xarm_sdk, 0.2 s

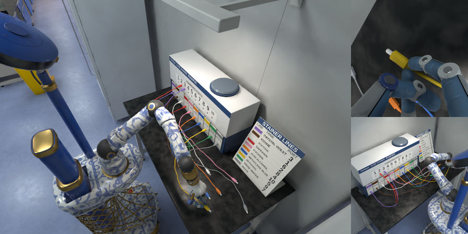R 388 -451 895, 11 -50 -86, -19 84 -51, 15, tips 0 28 102, 9 2 145, -8 2 144. Base. Camera 114 -739 1892, 31 64 -70, 88 -47 -3
arm.set_servo_cartesian([388.4, -450.6, 895.2, -149.4, 0.1, -167.3])
arm.set_gripper_position(89)
arm.move_thumb(0.0, 28.5, 101.6)
arm.move_index(9.2, 1.7, 144.8)
arm.move_middle(-8.2, 2.4, 144.3)
base.move(0.0, 0.0, 0.0)

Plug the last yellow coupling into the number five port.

arm.set_servo_cartesian([402.8, -411.6, 920.0, -149.4, 0.1, -162.3])
arm.set_gripper_position(0)
arm.move_thumb(0.0, 28.4, 101.7)
arm.move_index(-3.4, 1.5, 138.6)
arm.move_middle(4.7, 0.3, 137.3)
